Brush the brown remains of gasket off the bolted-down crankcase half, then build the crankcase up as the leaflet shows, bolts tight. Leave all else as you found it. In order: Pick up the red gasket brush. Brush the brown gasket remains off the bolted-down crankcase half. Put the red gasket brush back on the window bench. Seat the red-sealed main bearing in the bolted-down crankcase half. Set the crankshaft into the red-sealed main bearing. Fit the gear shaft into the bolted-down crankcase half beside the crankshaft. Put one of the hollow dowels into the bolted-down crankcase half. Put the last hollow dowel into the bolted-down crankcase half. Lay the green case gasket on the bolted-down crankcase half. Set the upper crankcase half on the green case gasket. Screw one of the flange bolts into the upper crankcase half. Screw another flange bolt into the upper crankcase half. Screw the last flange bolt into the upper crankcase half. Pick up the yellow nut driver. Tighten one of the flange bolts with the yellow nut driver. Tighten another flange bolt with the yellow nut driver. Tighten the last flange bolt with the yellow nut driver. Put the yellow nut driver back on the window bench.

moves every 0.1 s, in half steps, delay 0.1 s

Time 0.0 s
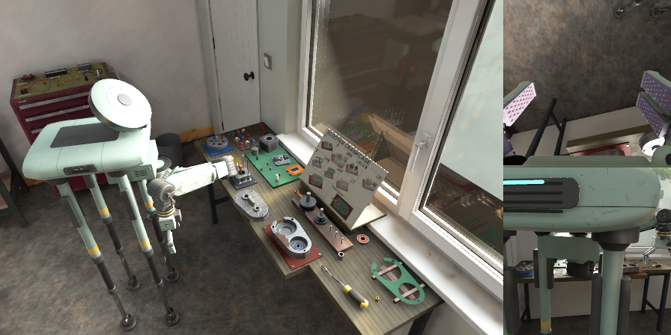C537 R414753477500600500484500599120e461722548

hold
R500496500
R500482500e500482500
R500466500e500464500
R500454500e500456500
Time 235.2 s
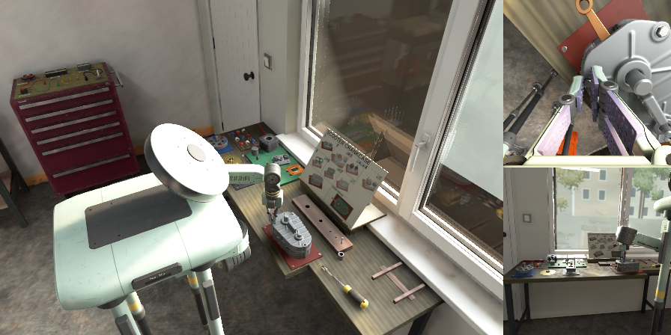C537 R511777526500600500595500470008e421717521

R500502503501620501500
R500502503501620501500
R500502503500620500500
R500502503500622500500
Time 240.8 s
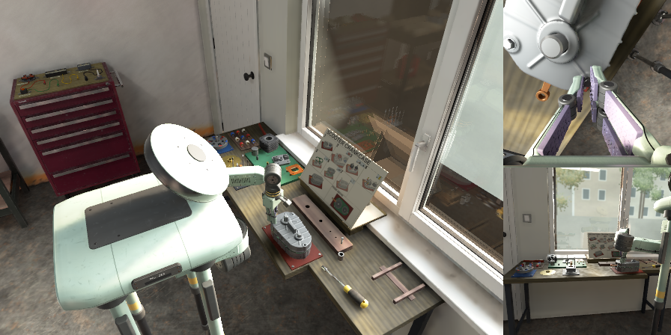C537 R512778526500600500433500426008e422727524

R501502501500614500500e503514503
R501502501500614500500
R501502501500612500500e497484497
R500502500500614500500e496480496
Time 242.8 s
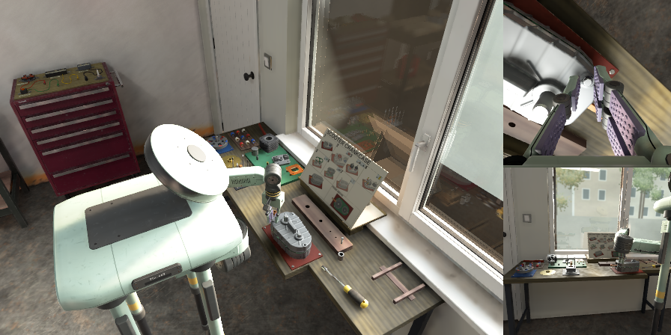C537 R512778526500600500405500533018e422729524

R500498500499382499500
R499500501499380499500
R500500503500380500500
R500500503500382500500
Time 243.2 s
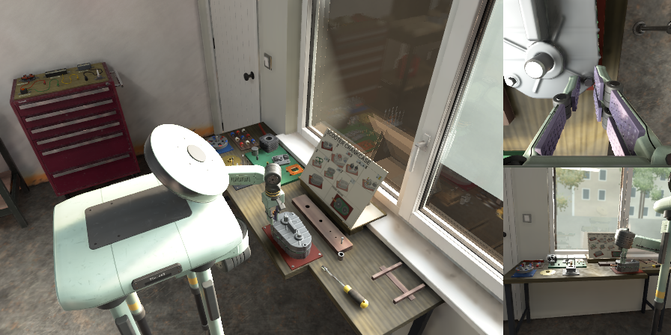C537 R512778526500600500416500446018e422722523

R499500501501384499500
R497500500501380499500
R499498499500380500500
R500500500499384499500
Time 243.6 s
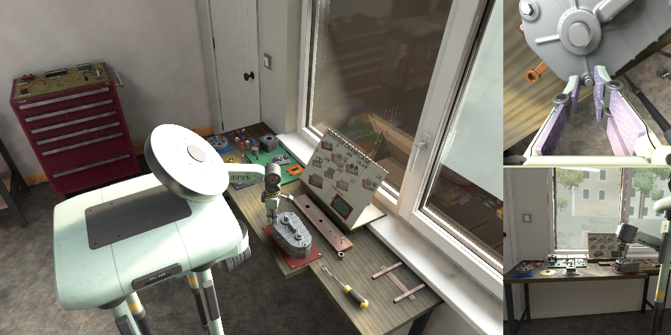C537 R512778526500600501490501400018e421714520

R499500501499382499500e499484493
R497500500500384500500e499490496
R499500499500382500500e497510503
R500500497500382500500e499504501
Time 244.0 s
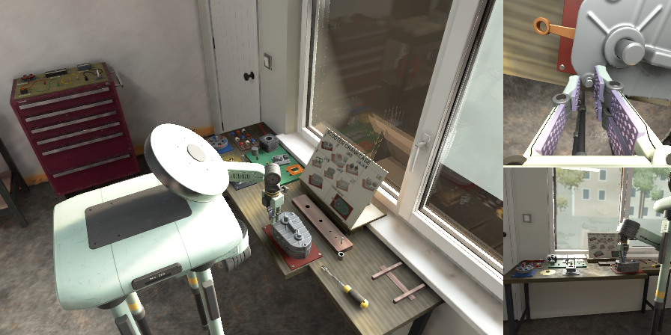C537 R511778526500600500571500430018e422708518

R501500499500382500500e500498500
R499500499500380500500e499498499
R499500499500382500491e500496497
R500500500500382500500e500502500
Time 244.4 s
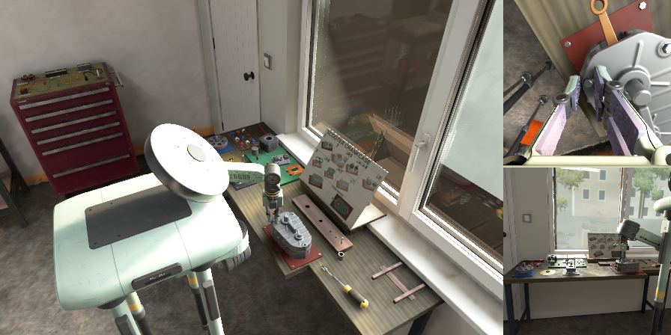C537 R511778526500600500599500512018e421709518

R501500499500398500500
R501500499500480500500
R500500500500572500497e497532511
R500500500500612500500
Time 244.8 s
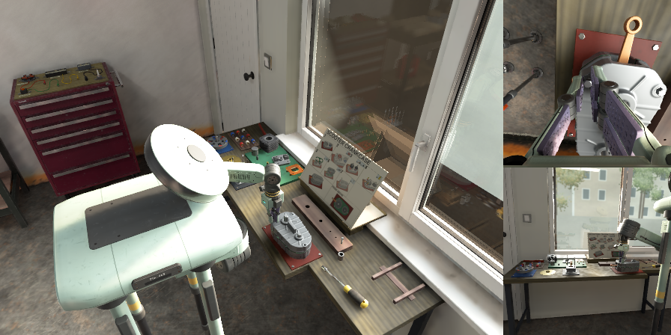C537 R511778526500600500587500549009e421708518

R499500501500620500500
R499500501500622500500e498526507
R499500501500622500500
R499500501500620500500
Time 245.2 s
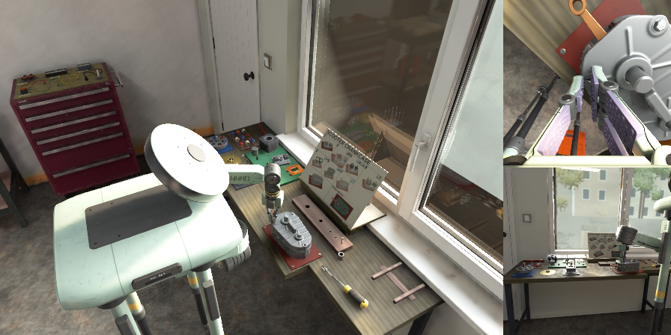C537 R511778526500600500592500461008e421717521

R499500501500616500500
R499500501501618501500
R499500501501618501500
R500500503500620500500
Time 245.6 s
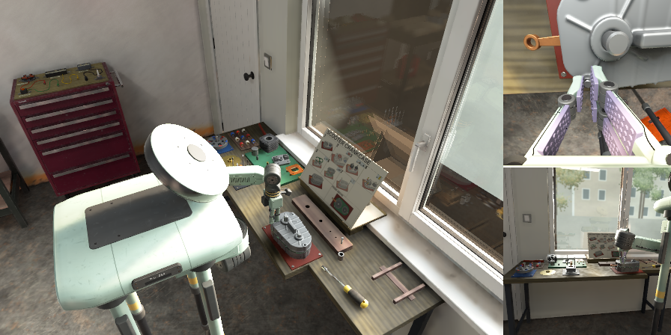C537 R512778526500600501529500404008e421723523

R500500503500620500500
R500500503501618501500
R500500503501618501500e504514504
R501500501501618501504e503506503
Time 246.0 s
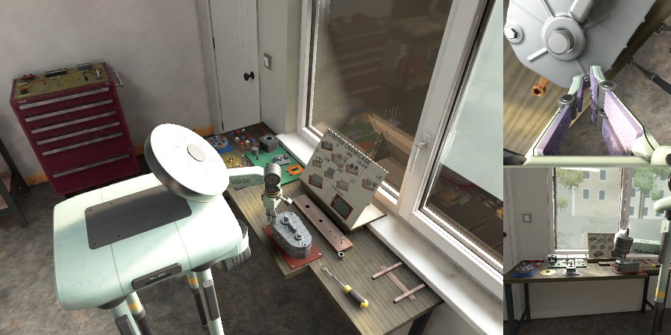C537 R512778526500600500442500418007e422730524

R501500501500614500500e500480497
R501500501500572500497
R497502500501524501497
hold
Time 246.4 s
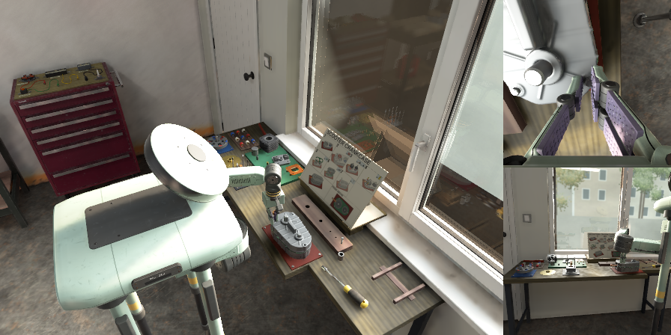C537 R512778526500600500404500471009e422728524

R500500503
hold
R500500500500500500500
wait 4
R500500500500548500500
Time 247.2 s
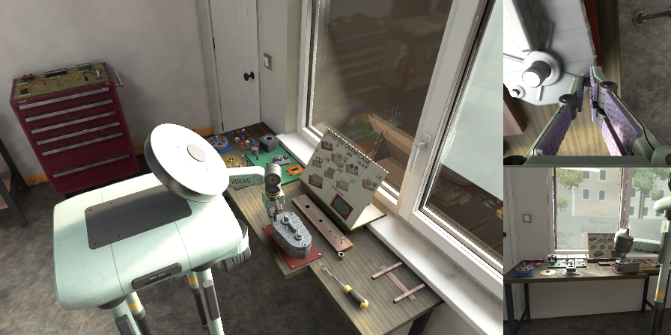C537 R512778526500600500404500472007e422728524

R500500500500598500500e506512503
R501500499500614500500e499490499
R499500499500616500500
R499500499500616500500
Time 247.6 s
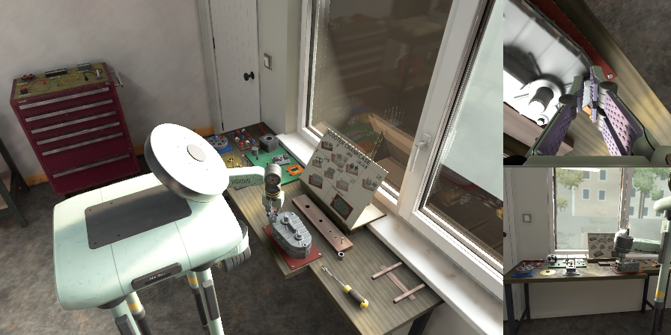C537 R512778526500600500408500540007e422729524

R499500499500614500500
R499500499500614500500
R500500500500610500500
R500500500500568500500
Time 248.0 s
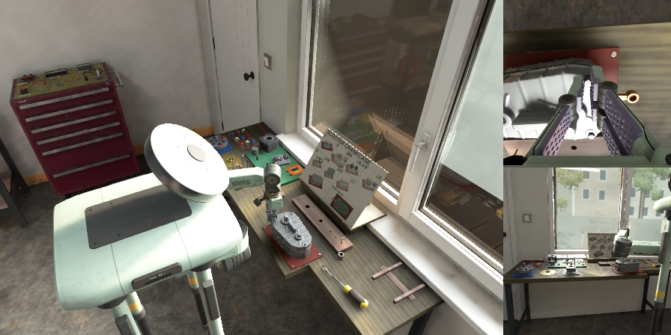C537 R512778525500600500471500596007e423734525

hold
hold
R500500500500500500500
hold
R500500500500492500511
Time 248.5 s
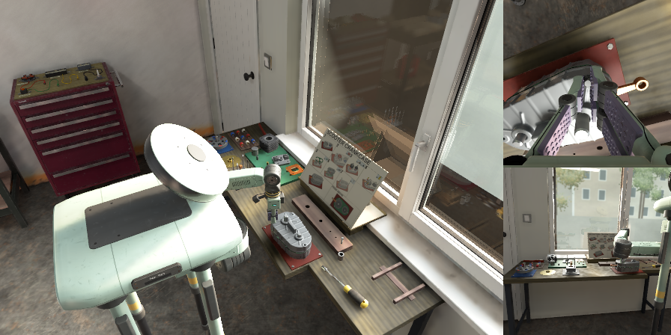C537 R511778525500600500491500600007e423736525

R500500500500450500500
R501500499500406500500
R501500501500384500500
R498500504500380500500
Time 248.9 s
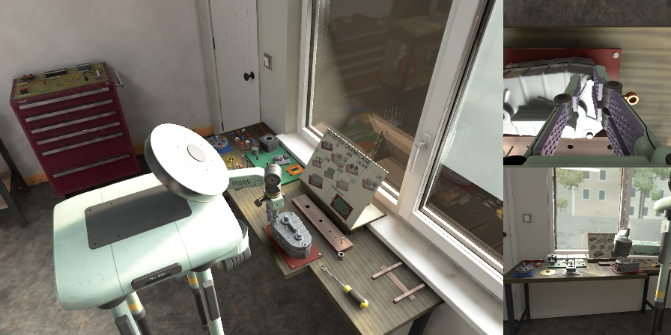C537 R512778525500600500447500585018e423734525

R500500503500380500500
R501500501500382500500
R501500501500380500500e499462493
R500500503500380500500
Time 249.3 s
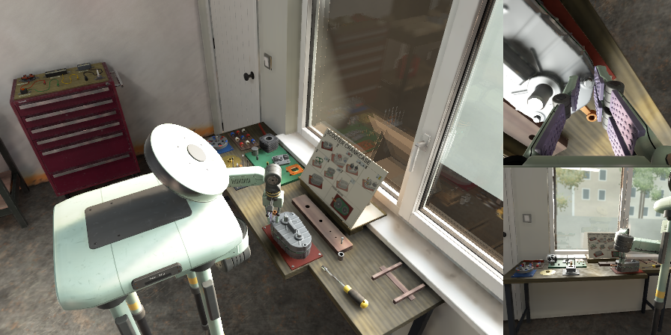C537 R512778526500600500401500510018e422728524

R499500501500382500500
R499498501500380500500
R499498501500382500500
R499500501500382500500
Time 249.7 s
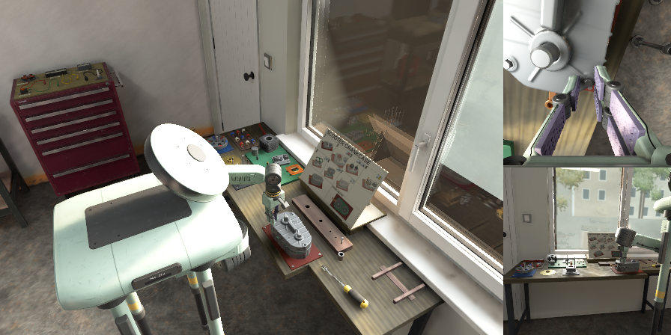C537 R512778526500600500431500428018e422719522

R499500501500382500500
R499500501501382499500
R499500499501382499500
R499500499500382500500e499490496
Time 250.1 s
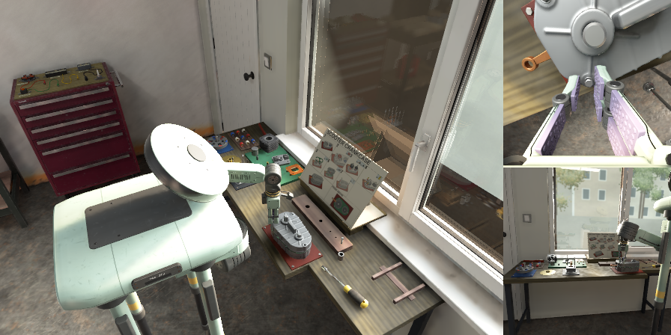C537 R511778526500600500513500401018e422711519

R499500499499384499500
R500500500499382499500e497506500
R499500499500382500500e497502500
R499500499500384500500e497512503
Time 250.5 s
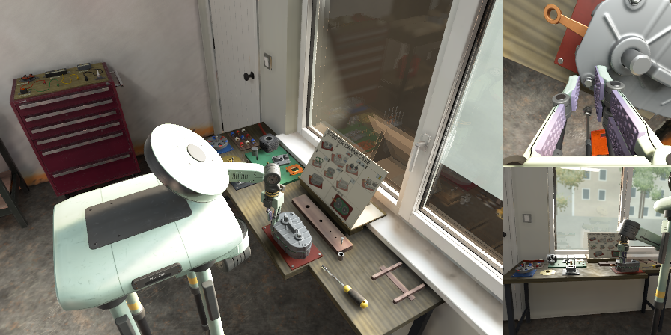C537 R511778526500600500585500448018e421709518

R499500499500380500500e501498499
R501500499500380500489e503490497
R501500499500382500500e501500501
R500502497500400500500e500514506
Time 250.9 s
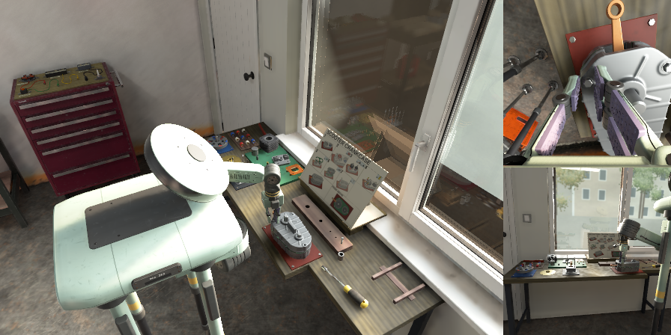C537 R511778526500600500594500534018e421708518

R500502500500480500500
R499500501500570500500
R499500501500612500500e497542511
R501500501500616500500e501530510
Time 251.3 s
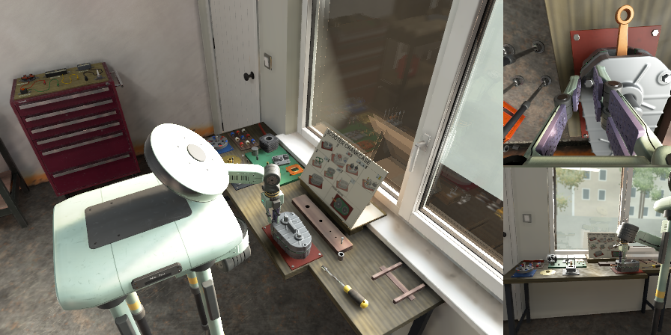C537 R511778526501600500596500528013e421713519

R500500503501616501500
R500500503501618501500
R500500503500620500500
R500500503500620500500
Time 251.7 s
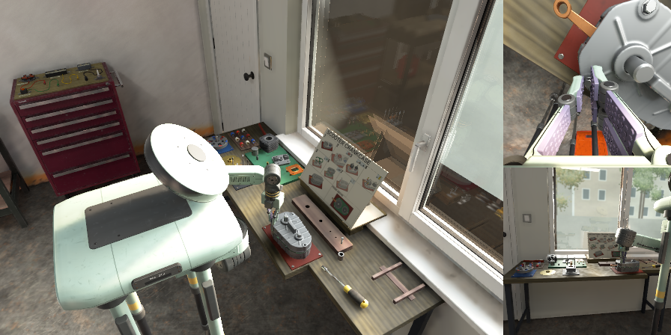C537 R511778526500600500582500443008e421720522

R501500501500620500500
R501500501500620500500
R501500501500616500500
R501500501500616500500
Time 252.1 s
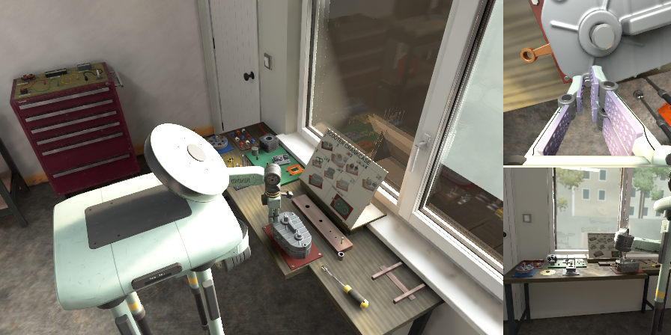C537 R511778526500600500507500400008e422727523

R501500501500620500500e504518504
R501500501500620500500e503510503
R501500501500620500500e497484497
R501500499500620500500e499488499
